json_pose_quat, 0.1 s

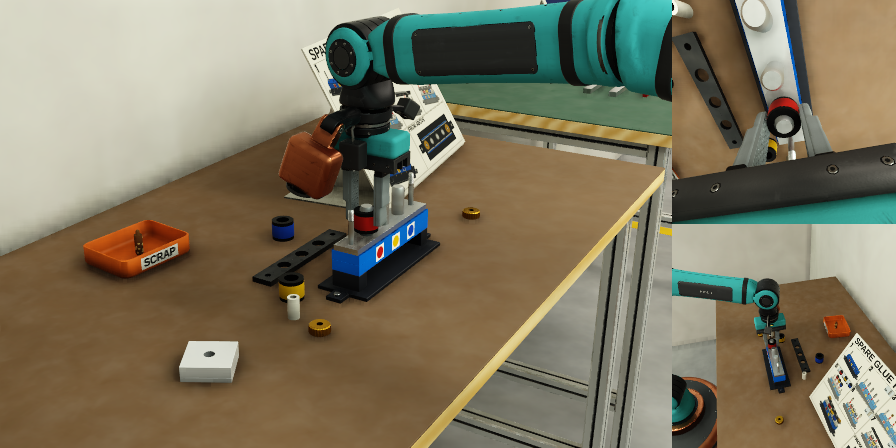R 536 -245 99, 0 0 -100, -97 24 0, 33. Camera 205 878 573, 29 -87 -39, -95 -31 -1
{"arm": {"position": [0.536, -0.245, 0.099], "rotation": [0.000, 0.618, -0.786, -0.001], "gripper": 0.033}}

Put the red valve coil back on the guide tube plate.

{"arm": {"position": [0.535, -0.244, 0.092], "rotation": [0.000, 0.618, -0.786, 0.000], "gripper": 0.000}}
